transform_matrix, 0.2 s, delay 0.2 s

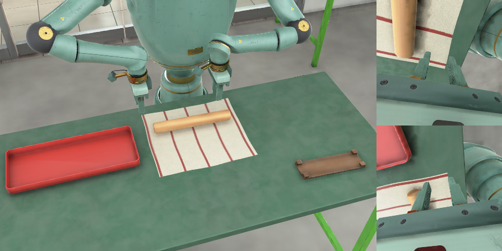R 235 -247 69, 0 0 -100, -99 10 0, 36. L 271 37 63, 0 0 -100, -99 12 0, 36. Base. Camera 1360 -515 1104, -66 27 -70, 37 93 0
right matrix: -0.102 -0.995 -0.003 0.235 -0.995 0.102 -0.004 -0.247 0.004 0.002 -1.000 0.069; gripper: 0.036
left matrix: -0.117 -0.993 -0.003 0.271 -0.993 0.117 -0.005 0.037 0.005 0.002 -1.000 0.063; gripper: 0.036
base: 0.000 0.000 0.000

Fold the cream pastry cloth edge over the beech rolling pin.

right matrix: -0.101 -0.995 -0.002 0.228 -0.995 0.101 -0.001 -0.230 0.001 0.002 -1.000 0.056
left matrix: -0.116 -0.993 -0.008 0.253 -0.993 0.116 0.004 0.072 -0.003 0.008 -1.000 0.057
